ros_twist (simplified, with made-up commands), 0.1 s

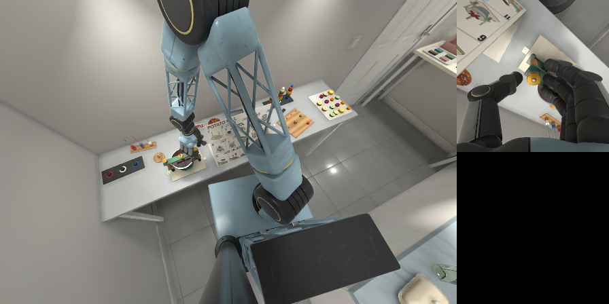R 467 287 182, 0 0 -100, -69 72 0, 38, tips 0 -32 176, 30 29 178, 0 29 178, -30 29 178. Base. Camera 2 189 983, 44 -10 -89, -22 -97 0

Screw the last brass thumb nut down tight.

twist: {linear: {x: 0.003, y: 0.006, z: -0.004}, angular: {x: 0.00, y: -0.02, z: 1.69}}
gripper: {position: 0.037}
thumb: {thumb_x: 0.000, thumb_y: 0.000, thumb_z: 0.000}
index: {index_x: 0.000, index_y: 0.000, index_z: 0.000}
middle: {middle_x: 0.000, middle_y: 0.000, middle_z: 0.000}
ring: {ring_x: 0.000, ring_y: 0.000, ring_z: 0.000}
cmd_vel: {linear: {x: 0.000, y: 0.000}, angular: {z: 0.00}}
